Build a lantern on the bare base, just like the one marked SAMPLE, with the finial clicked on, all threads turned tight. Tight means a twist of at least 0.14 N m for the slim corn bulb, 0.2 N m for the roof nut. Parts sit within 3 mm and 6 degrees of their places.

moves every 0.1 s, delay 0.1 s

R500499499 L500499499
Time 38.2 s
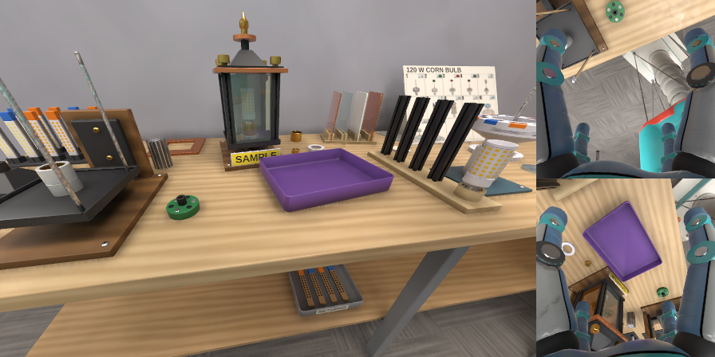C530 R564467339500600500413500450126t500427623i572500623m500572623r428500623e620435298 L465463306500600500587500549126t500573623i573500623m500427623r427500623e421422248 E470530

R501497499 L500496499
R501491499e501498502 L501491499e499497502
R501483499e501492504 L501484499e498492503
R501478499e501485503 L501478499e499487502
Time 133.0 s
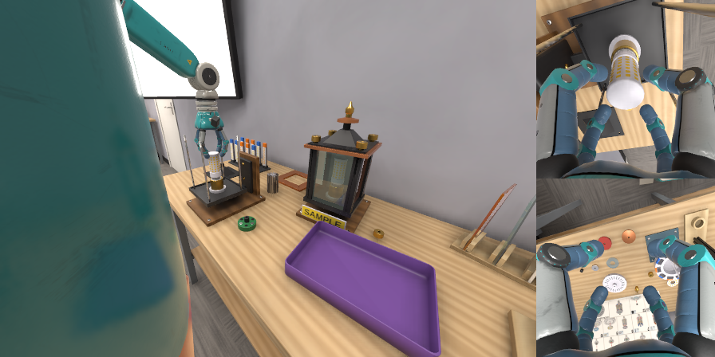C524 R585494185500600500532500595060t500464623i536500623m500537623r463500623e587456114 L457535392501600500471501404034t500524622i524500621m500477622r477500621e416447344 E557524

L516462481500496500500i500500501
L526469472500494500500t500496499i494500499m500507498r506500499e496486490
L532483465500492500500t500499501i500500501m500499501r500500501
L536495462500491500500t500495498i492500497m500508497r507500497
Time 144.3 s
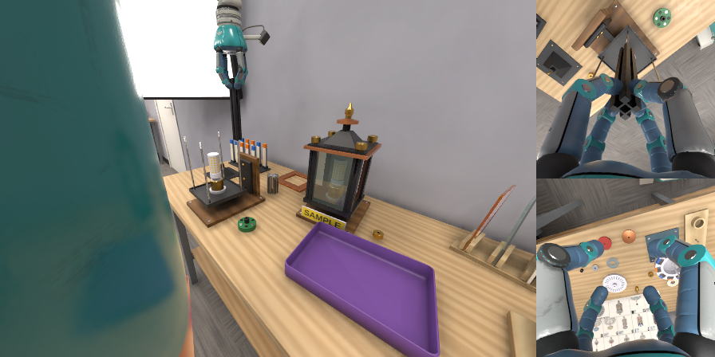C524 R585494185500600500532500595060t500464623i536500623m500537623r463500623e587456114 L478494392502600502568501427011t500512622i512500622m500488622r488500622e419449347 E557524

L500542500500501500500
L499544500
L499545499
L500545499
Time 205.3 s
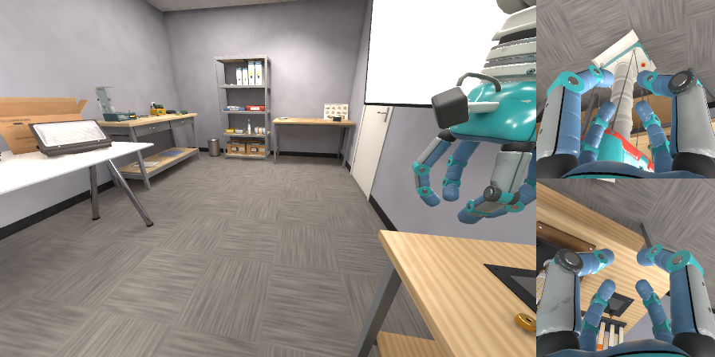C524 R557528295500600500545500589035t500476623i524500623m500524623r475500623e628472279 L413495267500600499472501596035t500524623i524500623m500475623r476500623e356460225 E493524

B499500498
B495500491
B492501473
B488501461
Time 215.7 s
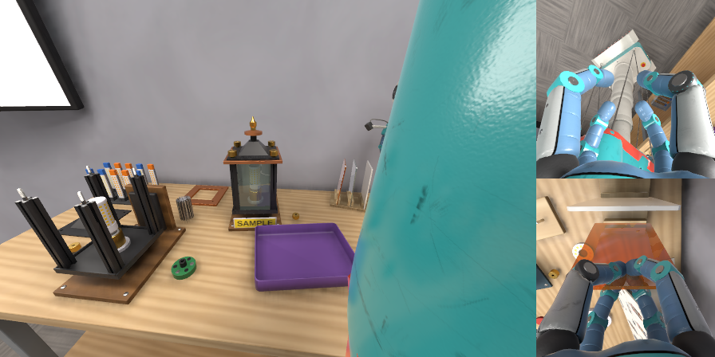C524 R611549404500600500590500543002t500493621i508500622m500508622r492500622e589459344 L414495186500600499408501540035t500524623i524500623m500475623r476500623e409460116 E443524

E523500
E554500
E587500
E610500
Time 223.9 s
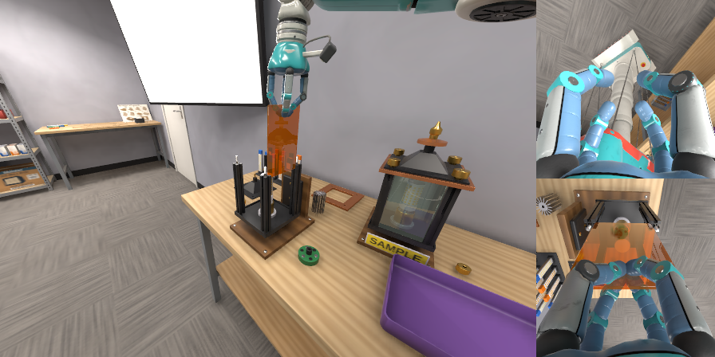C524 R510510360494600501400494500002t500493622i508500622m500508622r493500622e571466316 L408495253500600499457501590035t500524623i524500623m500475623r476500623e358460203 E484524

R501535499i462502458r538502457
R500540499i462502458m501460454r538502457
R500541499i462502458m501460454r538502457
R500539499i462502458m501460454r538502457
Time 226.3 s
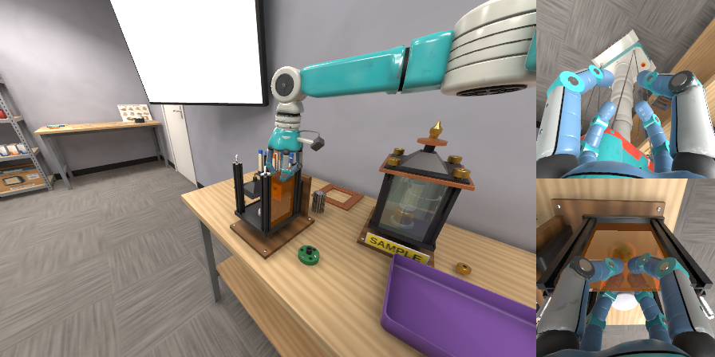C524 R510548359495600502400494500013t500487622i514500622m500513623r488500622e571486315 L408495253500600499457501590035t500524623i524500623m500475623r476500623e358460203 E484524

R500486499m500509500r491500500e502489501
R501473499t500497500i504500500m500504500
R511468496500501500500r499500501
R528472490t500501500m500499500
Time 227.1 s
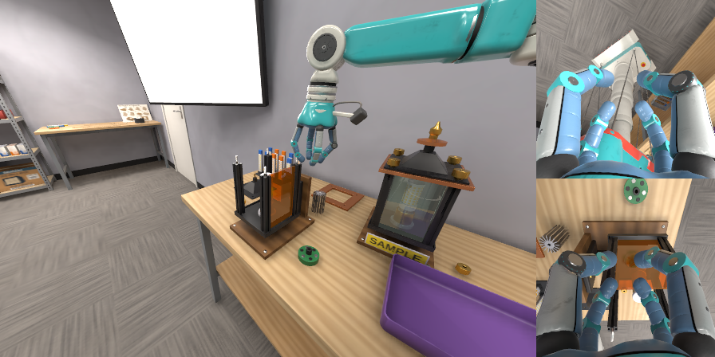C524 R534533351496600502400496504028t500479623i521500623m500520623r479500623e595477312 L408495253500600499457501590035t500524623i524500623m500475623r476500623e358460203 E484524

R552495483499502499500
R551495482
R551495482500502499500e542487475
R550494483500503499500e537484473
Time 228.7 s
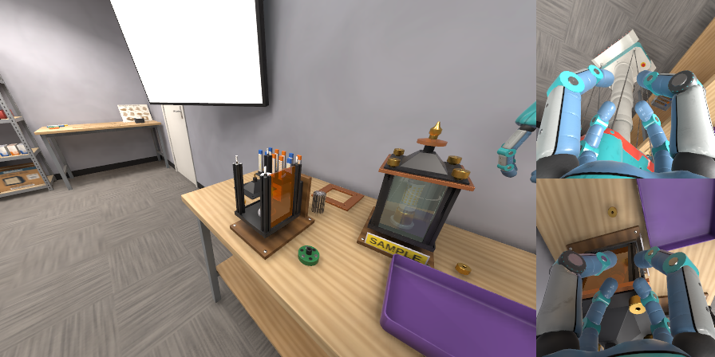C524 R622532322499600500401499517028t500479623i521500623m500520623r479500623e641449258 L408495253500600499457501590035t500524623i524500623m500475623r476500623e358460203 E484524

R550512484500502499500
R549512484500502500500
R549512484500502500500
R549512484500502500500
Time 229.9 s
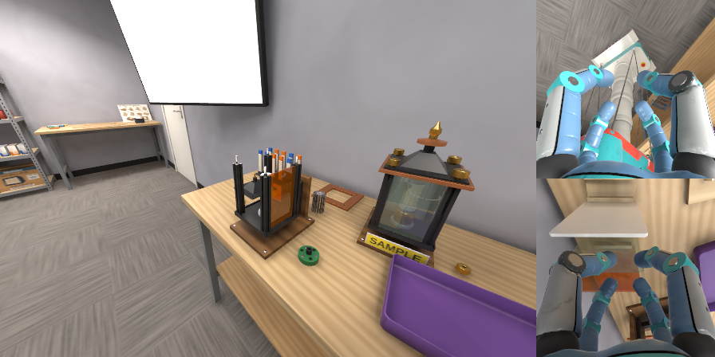C524 R686549301500600500404500526028t500479623i521500623m500520623r479500623e643456258 L408495253500600499457501590035t500524623i524500623m500475623r476500623e358460203 E484524

R523505492500501500500
R510502497
hold
hold
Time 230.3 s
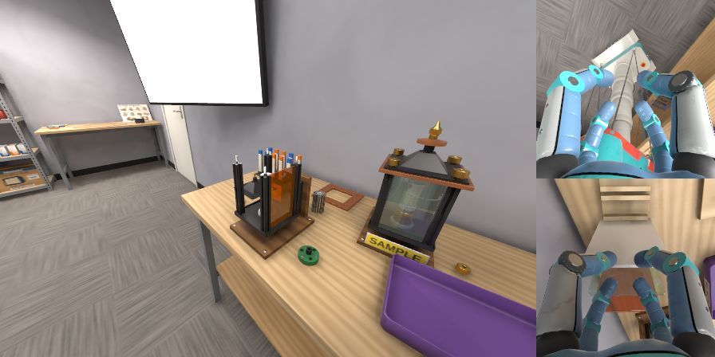C524 R693551299499600500404499527028t500479623i521500623m500520623r479500623e643461260 L408495253500600499457501590035t500524623i524500623m500475623r476500623e358460203 E484524

hold
hold
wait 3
R500504501500497500500
R500509503500494500500t500504500i496500500m500497500r505500499
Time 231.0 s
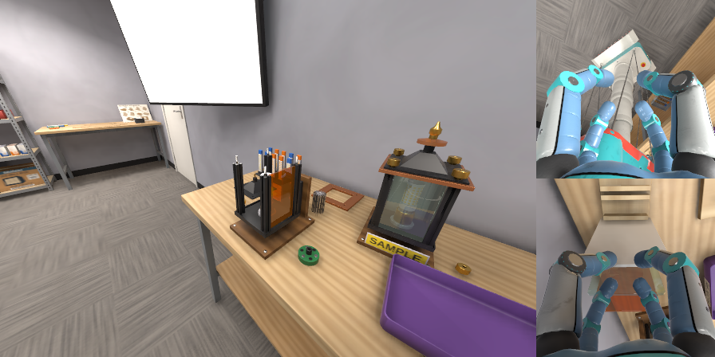C524 R693552299500600500403500525028t500479623i521500623m500520623r479500623e644461261 L408495253500600499457501590035t500524623i524500623m500475623r476500623e358460203 E484524

R500512503500494500500m500496500r506500499
R501514502t500504500i496500500r505500500
R500516500t500504500i495500500m500496500r504500500
R500514499t500504500m500496500r504500500
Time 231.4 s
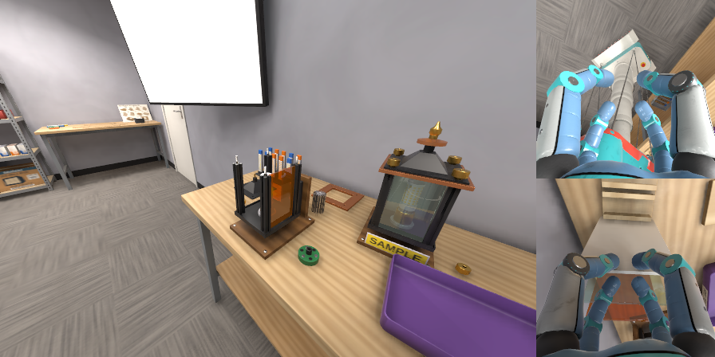C524 R693557300500600500402500520021t500483623i517500623m500517623r484500623e644466263 L408495253500600499457501590035t500524623i524500623m500475623r476500623e358460203 E484524

R500508500t500504500i495500500m500496500r505500500
R500502500t500504500i495500500m500496500r505500500
Rt500505500i495500500m500495500r505500500
Rt500505500i495500500r505500500
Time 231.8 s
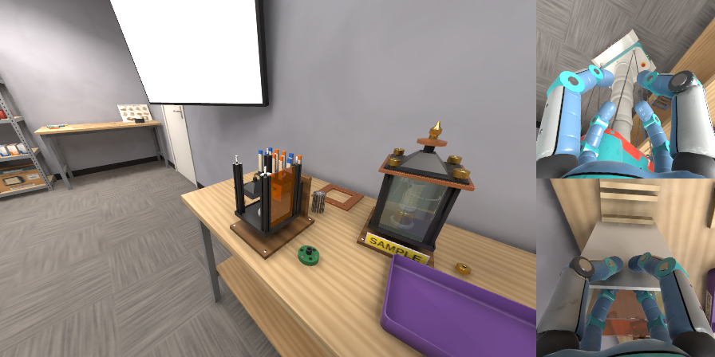C524 R692561301500600500402500520011t500488623i511500623m500513623r489500623e644468264 L408495253500600499457501590035t500524623i524500623m500475623r476500623e358460203 E484524

Rt500499500i495500500m500495500r503500500
Rt500502499i498500499m500498499r503500499
Rt500514491i481500487m500480487r520500487
R501498499t500526481i467500470m500466471r534500470
R501493499t500531473i461500457m500460458r540500456
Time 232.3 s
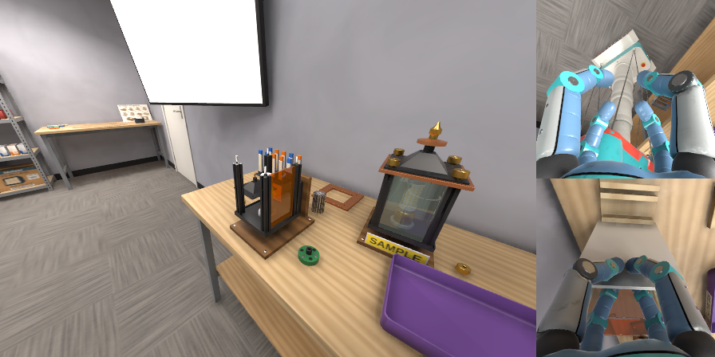C524 R692561300500600500402500520005t500491622i508500623m500509622r492500623e644468263 L408495253500600499457501590035t500524623i524500623m500475623r476500623e358460203 E484524

R500487500t500529475m500462460r539500458
R499482500r538500459
R499479500t500528476
R500479500
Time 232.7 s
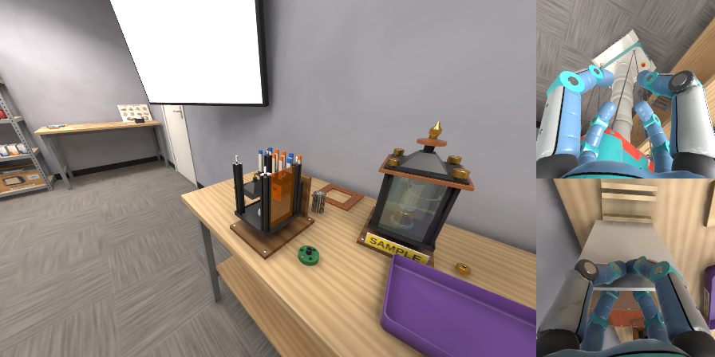C524 R693554300500600500402500520003t500493621i508500622m500509622r493500622e644463262 L408495253500600499457501590035t500524623i524500623m500475623r476500623e358460203 E484524

R500481500
R500488499
hold
hold
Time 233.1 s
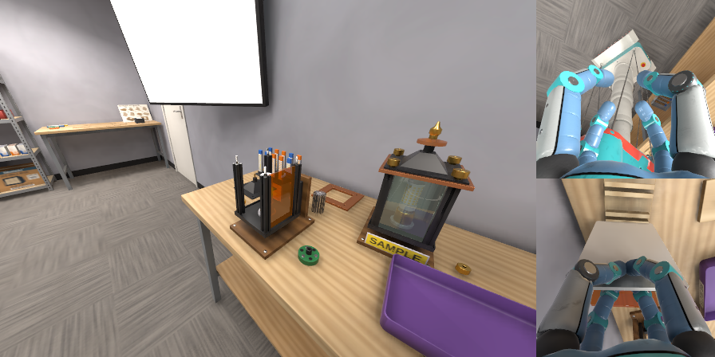C524 R693549300500600500402500520003t500493621i508500622m500509622r493500622e643460260 L408495253500600499457501590035t500524623i524500623m500475623r476500623e358460203 E484524

hold
R496484501
R492467502
R489454503
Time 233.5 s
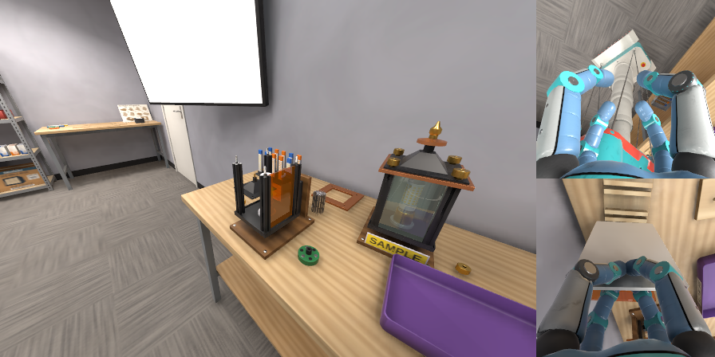C524 R690540301500600500402500520003t500493621i508500622m500509622r493500622e643455258 L408495253500600499457501590035t500524623i524500623m500475623r476500623e358460203 E484524

R485448504
R482448506e496475479
R478450508
R470456511500500500500
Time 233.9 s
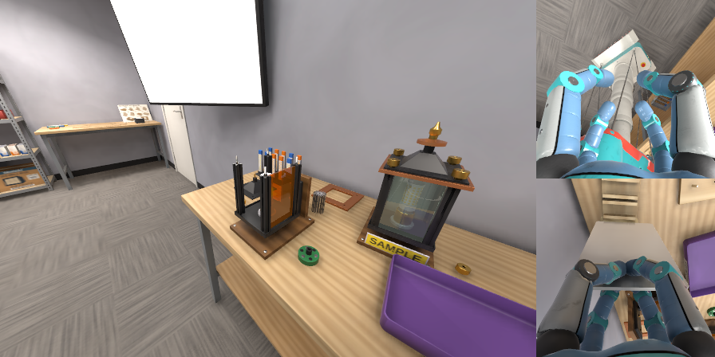C524 R681519305500600500402500520003t500493621i508500622m500509622r493500622e641444249 L408495253500600499457501590035t500524623i524500623m500475623r476500623e358460203 E484524

R463463513t500527477i461500457
R457471515
R453478517
R452481518
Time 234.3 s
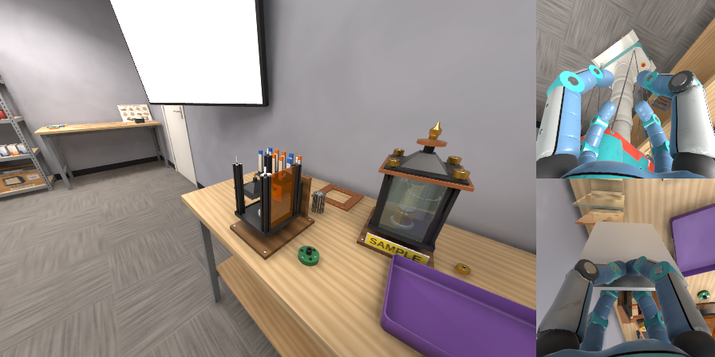C524 R664508311500600500402500520003t500493621i508500622m500509622r493500622e639439245 L408496253500600499457501590035t500524623i524500623m500475623r476500623e358460203 E484524

R452481518
R451481518
R451482518
R452482518
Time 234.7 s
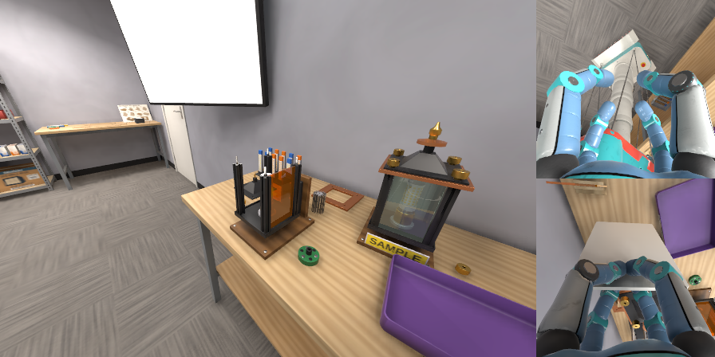C524 R643501320500600500402500520003t500493621i508500622m500509622r493500622e639439247 L408495253500600499457501590035t500524623i524500623m500475623r476500623e358460203 E484524

R452482518500500500500
R452481517
R452481517
R451481518
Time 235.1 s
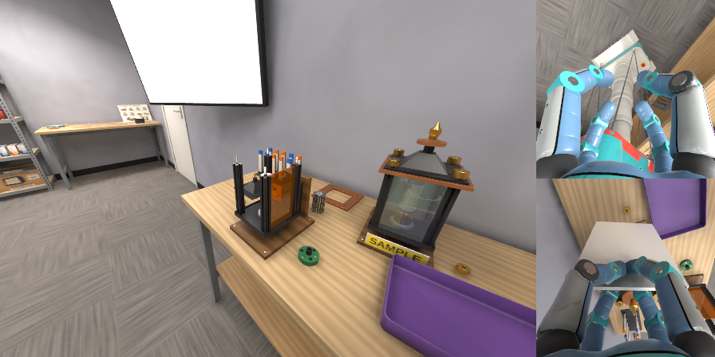C524 R621493328500600500402500520003t500493621i508500622m500509622r493500622e640446258 L408495253500600499457501590035t500524623i524500623m500475623r476500623e358460203 E484524

R452482518
R452482518
R451482518
R452483518e475506542
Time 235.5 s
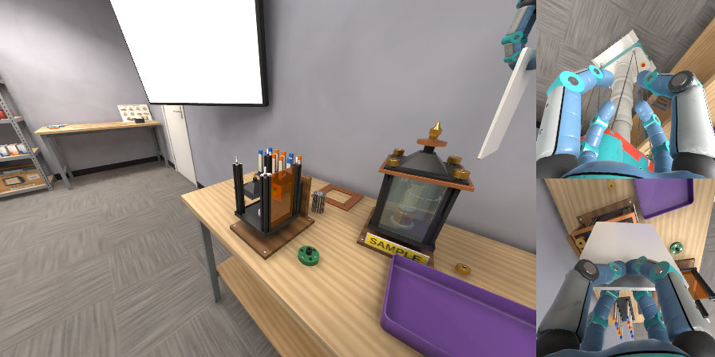C524 R597485338500600500402500520003t500493621i508500622m500509622r493500622e634457278 L408495253500600499457501590035t500524623i524500623m500475623r476500623e358460203 E484524

R450486518e472494536
R450491518e470490532
R449498518e469490529
R449503518e467490527
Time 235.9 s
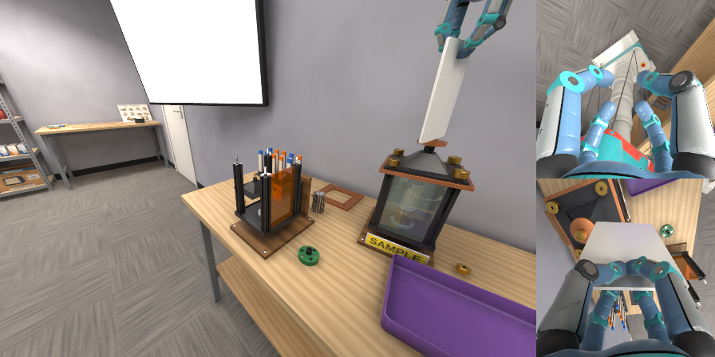C524 R577482345501600500402501520003t500493621i508500622m500509622r493500622e621453293 L408495253500600499457501590035t500524623i524500623m500475623r476500623e358460203 E484524

R450506519500500501500e465493526
R450508519t500527478i461500456
R451508518
R449509518
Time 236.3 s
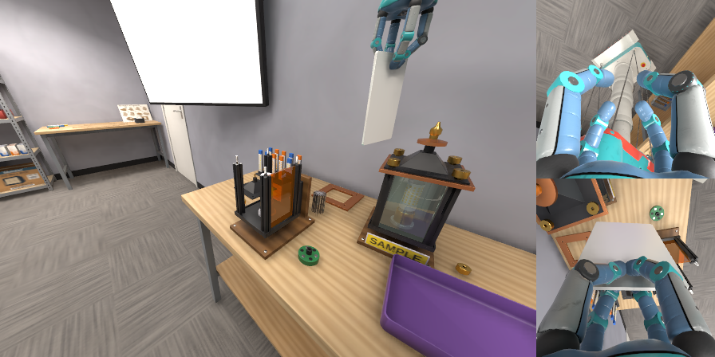C524 R555486354500600499402500520003t500493621i508500622m500509622r493500622e604453305 L408495253500600499457501590035t500524623i524500623m500475623r476500623e358460203 E484524

R450508518
R450508518
R453508517
R460507514
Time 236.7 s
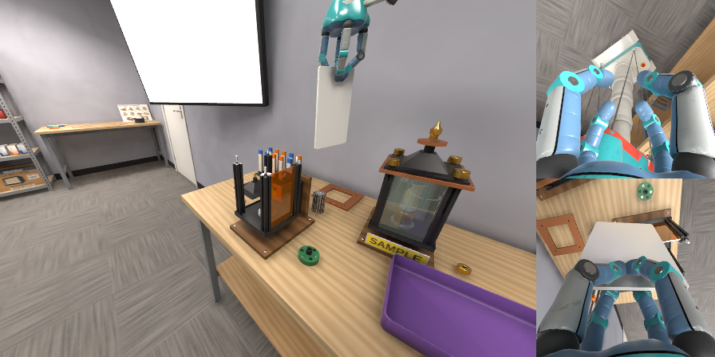C524 R530491363500600499402500520003t500493621i508500622m500509622r493500622e583455313 L408495253500600499457501590035t500524623i524500623m500475623r476500623e358460203 E484524

R469504510
R484501505
hold
hold
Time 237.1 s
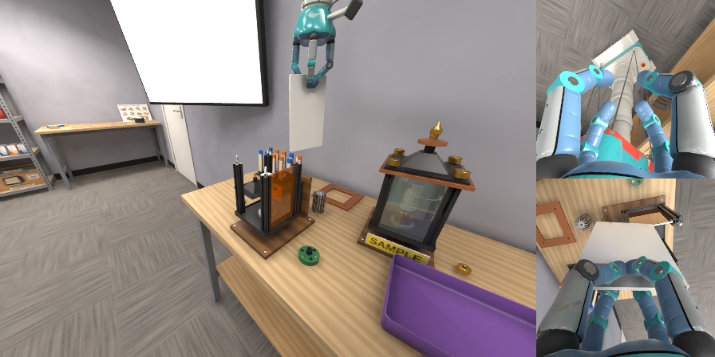C524 R524492366500600500402500520003t500493621i508500622m500509622r493500622e573455314 L408495253500600499457501590035t500524623i524500623m500475623r476500623e358460203 E484524

hold
hold
hold
hold
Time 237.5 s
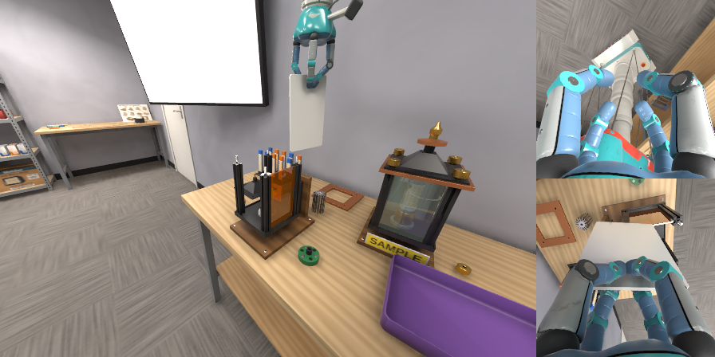C524 R524492366500600500402500520003t500493621i508500622m500509622r493500622e573455314 L408495253500600499457501590035t500524623i524500623m500475623r476500623e358460203 E484524

R501497498t500526479m501462459r538500458
hold
hold
hold
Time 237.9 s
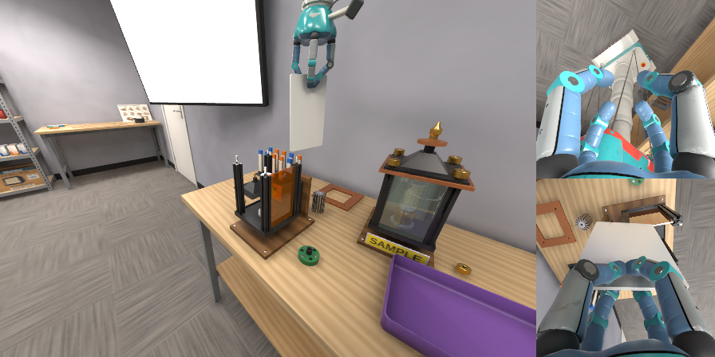C524 R524492365500600500402500520003t500492621i508500622m500509622r493500622e573455314 L408495253500600499457501590035t500524623i524500623m500475623r476500623e358460203 E484524

R500498499 B500500502
B499500510
B498500522
B498500533
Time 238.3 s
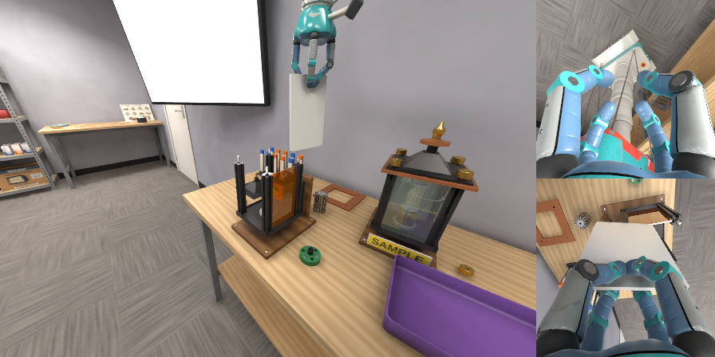C524 R524492365500600500402500520003t500492621i508500622m500509622r493500622e573455314 L408495253500600499457501590035t500524623i524500623m500475623r476500623e358460203 E484524

R499497497 L500498497 B498501542
B497503550
L499499500 B496504560
R499498499 B496506567
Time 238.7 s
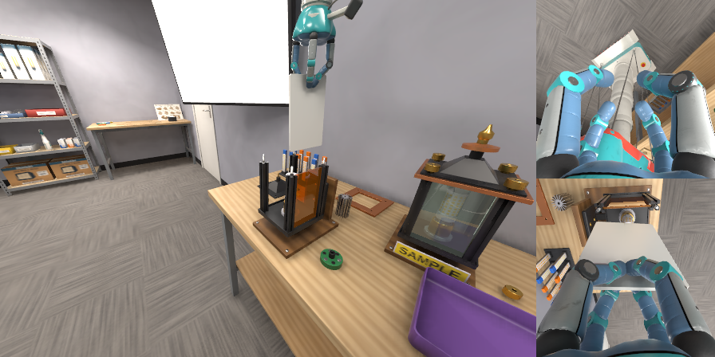C524 R524492365500600500402500520003t500492621i508500622m500509622r493500622e575455313 L408495253500600499457501590035t500524623i524500623m500475623r476500623e358460207 E484524

R499498499 L500499498 B495508572
R499498500 B495510575
B495512580
R499498499500499500500t500526480i461500455m501462459 L500499499 B495515581
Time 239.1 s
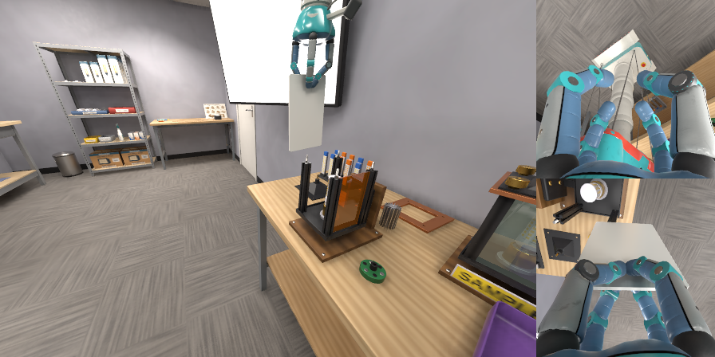C524 R524492366500600500402500520003t500492621i508500622m500509622r493500622e572455315 L408495252500600499457501590035t500524623i524500623m500475623r476500623e358460203 E484524

B493517578
B493520575
L501498499 B493523574
B494525570
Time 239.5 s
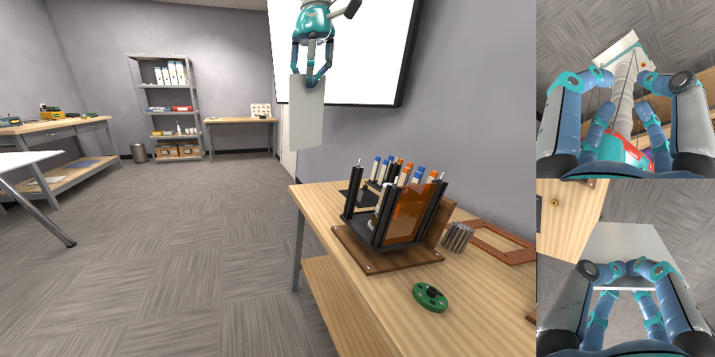C524 R524492365500600500402500519003t500492622i508500622m500509622r493500622e572455315 L408495252500600499457500590035t500524623i524500623m500475623r476500623e358459202 E484524

B495527566
B497529558
B498531549
L500499500 B500533538
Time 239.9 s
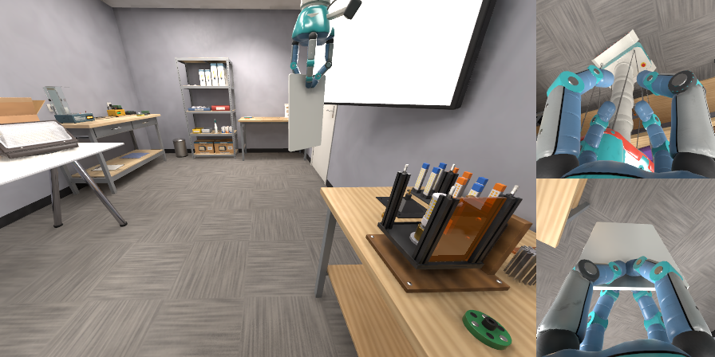C524 R524492366500600500402500520003t500492622i508500622m500509622r493500622e573455314 L408495252500600499457501590035t500524623i524500623m500475623r476500623e358459204 E484524

R502498499 B502534531
R500498498 B504535518
L500499501
R502499500500501500500
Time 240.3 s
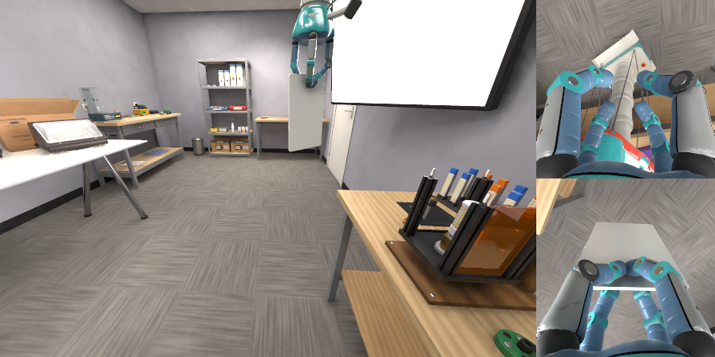C524 R524492365500600500402500519003t500492622i508500622m500509622r493500622e573455314 L408495253500600499457501590035t500524623i524500623m500475623r476500623e358459202 E484524

hold
R501497497
hold
hold
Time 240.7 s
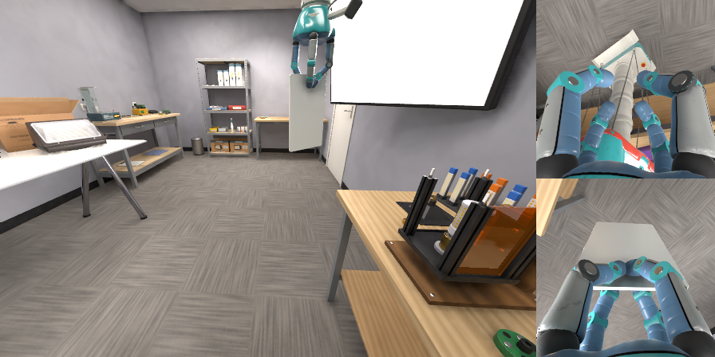C524 R524492365500600500402500520003t500492622i508500622m500509622r493500622e574455314 L408495253500600499457501590035t500524623i524500623m500475623r476500623e358459202 E484524

hold
hold
hold
B500500500
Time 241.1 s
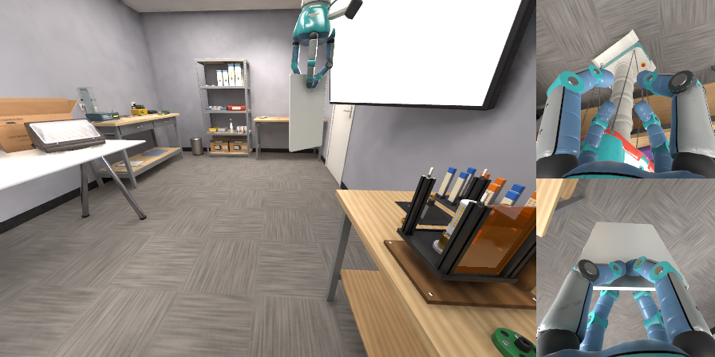C524 R524492365500600500402500520003t500492622i508500622m500509622r493500622e573455315 L408495253500600499457501590035t500524623i524500623m500475623r476500623e358460202 E484524

B501500495
Ri461500454m501462459 B505500483
B508500470
R502500502 B510500459
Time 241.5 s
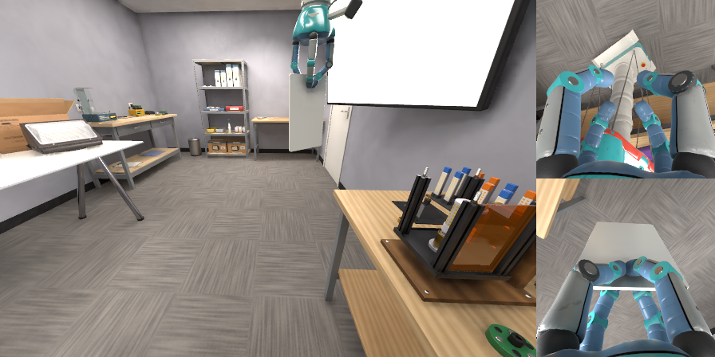C524 R524492365500600500402500520003t500492622i508500622m500509622r493500622e572456315 L408495253500600499457500590035t500524623i524500623m500475623r476500623e359460200 E484524

L501499502 B511499449
R501498499 B512497441
B514495437
B515493433
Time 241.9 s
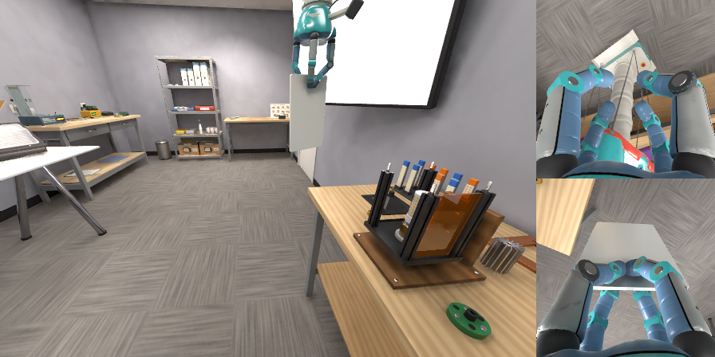C524 R525492365500600500402500520003t500492622i508500622m500509622r493500622e574456315 L408495253500600499457500590035t500524623i524500623m500475623r476500623e358460204 E484524

R501499501 B515491431
L500499500 B515489432
R501498499 B516486440
B516483447
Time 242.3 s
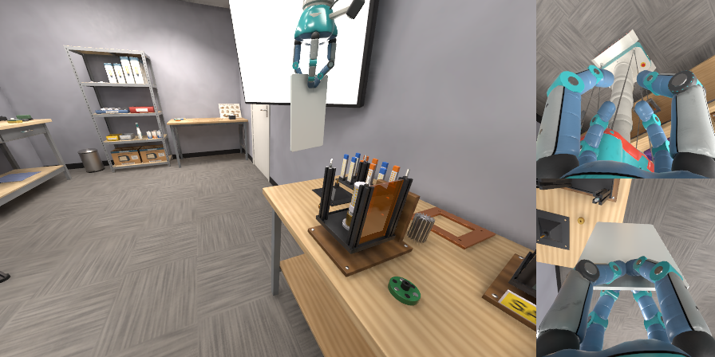C524 R525492365500600500402500520003t500492622i508500622m500509622r493500622e574456315 L408495253500600499457501590035t500524623i524500623m500475623r476500623e358460204 E484524

B515481448
B514479450
B513476457
B513474464
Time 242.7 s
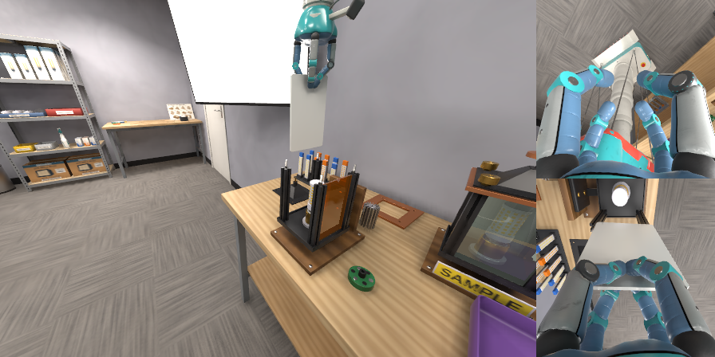C524 R525492365500600500402500520003t500492622i508500622m500509622r493500622e572456315 L408495253500600499457501590035t500524623i524500623m500475623r476500623e359460200 E484524

R499498499 B513472472
L501499499 B512470480
B511469490
L500499498 B509468501
